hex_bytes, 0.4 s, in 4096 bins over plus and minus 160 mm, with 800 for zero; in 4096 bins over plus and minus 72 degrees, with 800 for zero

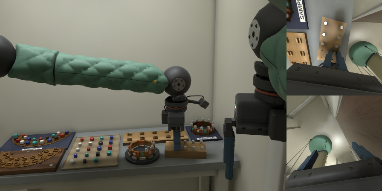R 180 238 332, 0 100 0, 97 0 -26, 110. L 86 394 724, 0 100 0, -15 0 -99, 15. Base. Camera 1256, -2 30 95, 100 6 0

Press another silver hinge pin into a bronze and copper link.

800800800800800800000805805804806801801FED800800800
